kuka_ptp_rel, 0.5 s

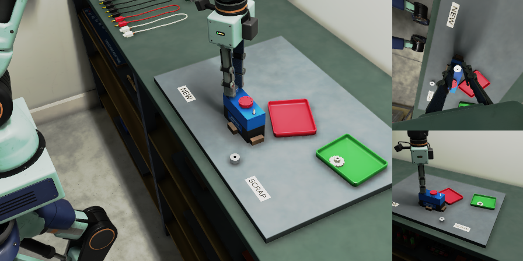R joints 9 26 3 100 -1 54 53, 519 -57 112, 0 0 -100, 85 52 0, 27. Torso joints 282. Base. Camera 78 -808 761, 31 68 -67, 88 -47 -7

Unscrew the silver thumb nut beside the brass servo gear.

PTP_REL {A1 -9.43, A2 0.42, A3 -12.18, A4 -0.05, A5 6.77, A6 0.18, A7 57.14}
